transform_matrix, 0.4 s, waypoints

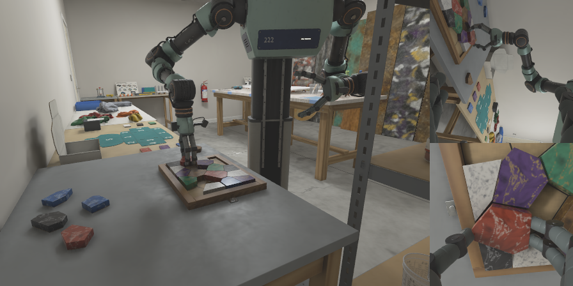R 260 -388 49, 0 1 -100, 94 34 0, 64, tips 0 -41 145, 12 41 146, -12 40 146. L 202 28 252, 0 -99 -15, -4 -15 99, 126, tips 0 75 145, 12 -74 147, -12 -74 147. Base. Camera 1082 -313 328, -96 3 -27, 4 100 -3
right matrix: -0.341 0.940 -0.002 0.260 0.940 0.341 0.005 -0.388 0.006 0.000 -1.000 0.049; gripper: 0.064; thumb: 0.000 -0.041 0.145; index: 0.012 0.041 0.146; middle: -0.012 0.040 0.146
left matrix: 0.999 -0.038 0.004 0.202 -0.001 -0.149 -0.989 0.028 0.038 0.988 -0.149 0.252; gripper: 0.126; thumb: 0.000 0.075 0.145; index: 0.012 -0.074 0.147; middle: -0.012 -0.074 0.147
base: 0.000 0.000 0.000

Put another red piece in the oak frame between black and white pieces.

right matrix: -0.342 0.940 -0.001 0.260 0.940 0.342 0.005 -0.388 0.005 0.001 -1.000 0.039; gripper: 0.049; thumb: 0.000 -0.031 0.145; index: 0.012 0.032 0.145; middle: -0.012 0.032 0.146
